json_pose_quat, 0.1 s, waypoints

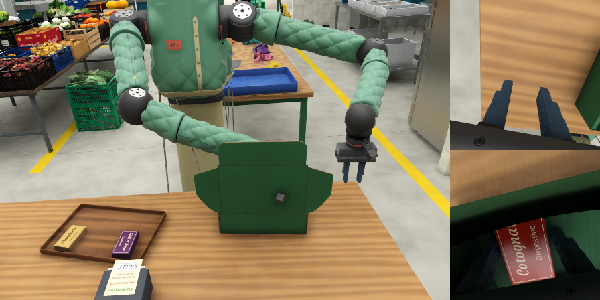R 725 332 19, 5 0 -100, -11 -99 0, 66. L 702 551 145, 0 0 -100, -10 -99 0, 32. Base. Camera 1619 162 778, -88 -1 -48, 2 100 -6
{"right": {"position": [0.725, 0.332, 0.019], "rotation": [0.000, 0.998, -0.055, 0.026], "gripper": 0.066}, "left": {"position": [0.702, 0.551, 0.145], "rotation": [0.000, -0.999, 0.051, -0.001], "gripper": 0.032}, "base": [0.000, 0.000, 0.000]}

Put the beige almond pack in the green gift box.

{"right": {"position": [0.725, 0.322, 0.099], "rotation": [-0.002, 0.998, -0.059, 0.026]}, "left": {"rotation": [0.000, -0.999, 0.051, -0.004]}}
